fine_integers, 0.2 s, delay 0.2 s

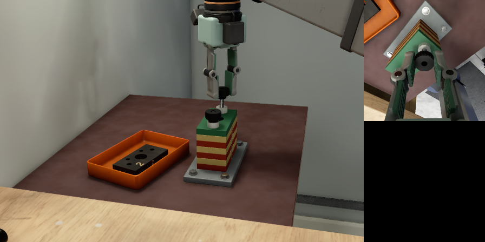R 676 -441 139, 0 0 -100, -70 -71 0, 25. Base. Camera 490 371 399, 29 -89 -36, -95 -30 -3
67625,-44099,13867,-29050,11936,-29,2531,0,0,0

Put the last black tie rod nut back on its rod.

67623,-44099,13391,-29048,11940,-37,1828,0,11,0
